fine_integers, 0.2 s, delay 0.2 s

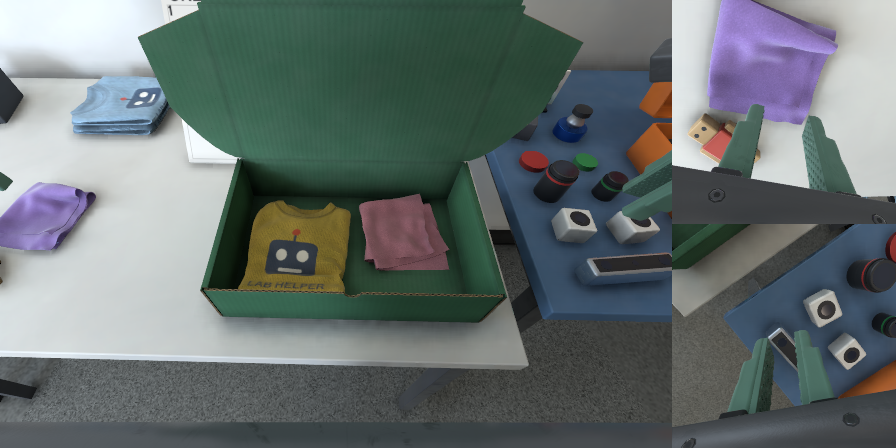R 427 -322 989, 21 1 -98, 92 -35 19, 19. L 538 517 896, 1 -14 -99, -11 -98 14, 33. Base. Head 0 54. Camera 201 0 1257, 58 0 -81, 0 -100 0
42695,-32197,98937,24770,17225,2625,1904,53765,51737,89570,29988,-1683,309,3311,0,0,0,9,9499

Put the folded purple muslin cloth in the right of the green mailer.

42705,-32177,98903,24771,17229,2617,1904,55863,56905,85113,30058,-2179,193,3311,-1,-1,0,12,9497
